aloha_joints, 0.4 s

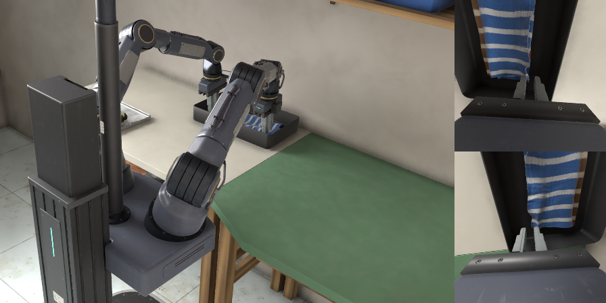R joints -23 68 -9 42 -13 71 -69, 656 -10 55, 11 0 -99, 99 4 11, 16. L joints 5 52 11 59 -32 66 -75, 644 233 56, 11 0 -99, -99 -4 -11, 16. Torso joints 418. Base. Camera -805 -975 919, 69 54 -49, 64 -77 7
[0.086, 0.914, 0.192, 1.033, -0.557, 1.156, -1.306, 0.15, -0.405, 1.191, -0.152, 0.733, -0.234, 1.242, -1.206, 0.14, 0.418, 0.000, 0.000, 0.000]

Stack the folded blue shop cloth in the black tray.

[0.058, 0.861, 0.204, 0.974, -0.537, 1.268, -1.327, 0.25, -0.425, 1.159, -0.146, 0.642, -0.234, 1.374, -1.218, 0.25, 0.418, 0.000, 0.000, 0.000]
